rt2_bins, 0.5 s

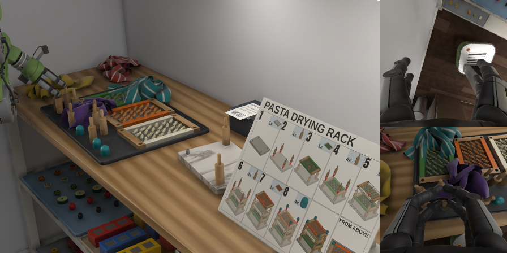R 545 80 108, 61 -33 -72, -47 -88 0, 0, tips 18 -7 146, 18 6 146, -18 12 147, -18 -10 147. L 246 438 68, 0 0 -100, 0 -100 0, 126, tips 18 74 147, 18 -74 147, -18 -74 147, -18 74 147. Base. Camera -744 -1438 803, 73 55 -41, 58 -81 -5

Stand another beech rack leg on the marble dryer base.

0 152 69 159 128 128 128 255 128 128 128 128 128 128 128 128 128 128 128 128 128 128 128 128 128 128 0 128 128 128 128 128 128 128 128 128 128 128 128 128 128 128
